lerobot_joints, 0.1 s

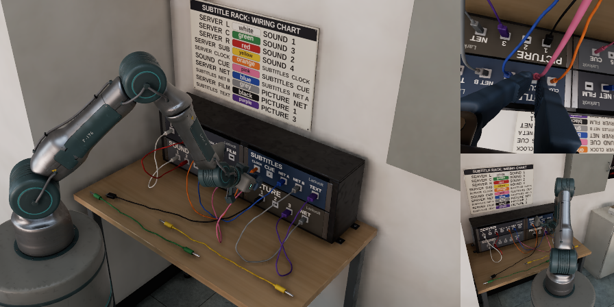R joints 44 43 114 -48 -41 29, 590 -377 184, 84 -14 -53, 25 96 14, 11. Torso joints 232. Base. Camera -738 -980 1170, 76 40 -52, 46 -89 -1
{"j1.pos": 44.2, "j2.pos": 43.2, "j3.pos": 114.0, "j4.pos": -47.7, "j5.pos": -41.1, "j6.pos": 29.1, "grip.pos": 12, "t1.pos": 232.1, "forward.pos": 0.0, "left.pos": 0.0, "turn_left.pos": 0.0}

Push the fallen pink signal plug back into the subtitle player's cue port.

{"j1.pos": 45.3, "j2.pos": 46.6, "j3.pos": 105.9, "j4.pos": -62.6, "j5.pos": -41.5, "j6.pos": 38.3, "grip.pos": 9, "t1.pos": 232.1, "forward.pos": 0.0, "left.pos": 0.0, "turn_left.pos": 0.0}
